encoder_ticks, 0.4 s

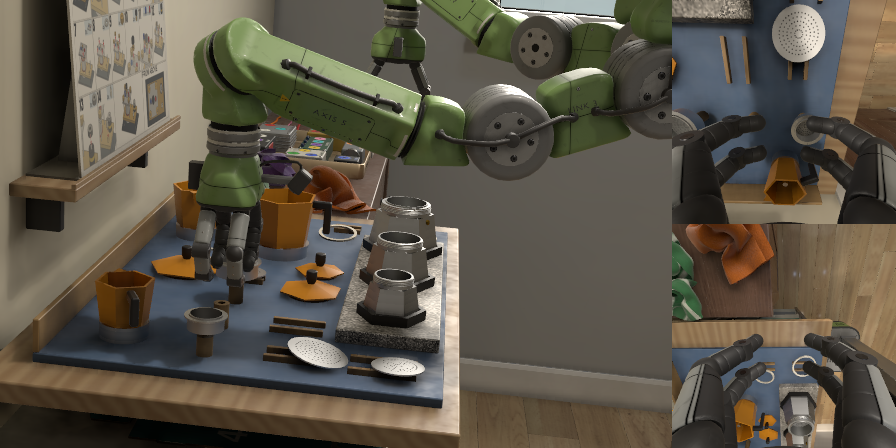R joints 35 -18 92 42 113 156 -102, 418 -431 1021, 0 1 -100, -100 -1 0, 45, tips 19 -30 147, 18 31 146, -18 30 147, -18 -30 146. L joints 7 8 49 50 128 138 30, 564 255 925, -1 0 -100, 1 100 0, 40, tips 18 29 130, 18 -26 130, -18 -26 130, -18 26 130. Torso joints 761. Base. Camera 344 1445 1329, 8 -96 -26, -99 -10 8
2446,1839,3091,2530,3339,3822,882,45,19,-30,147,18,31,146,-18,30,147,-18,-30,146,2128,2141,2607,2619,3505,3614,2394,40,18,29,130,18,-26,130,-18,-26,130,-18,26,130,761,0,0,2048

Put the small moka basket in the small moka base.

2447,1838,3092,2530,3339,3822,881,45,19,-31,147,18,30,146,-18,31,147,-18,-30,146,2169,2209,2526,2592,3556,3535,2408,42,18,28,130,18,-29,131,-18,-29,130,-18,29,130,761,0,0,2048
